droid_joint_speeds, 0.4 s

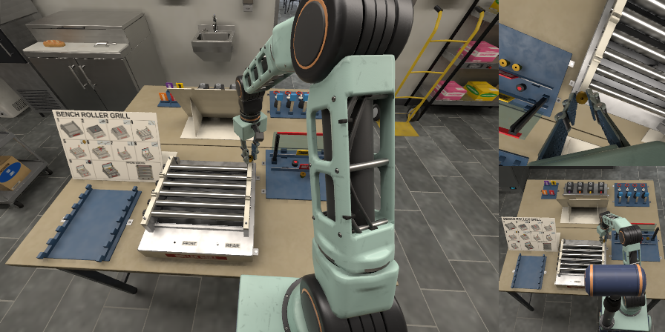R joints -11 33 10 98 -7 49 -13, 514 163 160, 0 0 -100, -61 79 0, 24. Torso joints 441. Base. Head 3 50. Camera -3 139 716, 65 3 -76, 5 -100 0

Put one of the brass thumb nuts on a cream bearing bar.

[-0.38, 0.00, -0.51, 0.00, 0.39, 0.01, 1.95, 0.89, 0.000, 0.000, 0.000, 0.000, 0.00, 0.00]
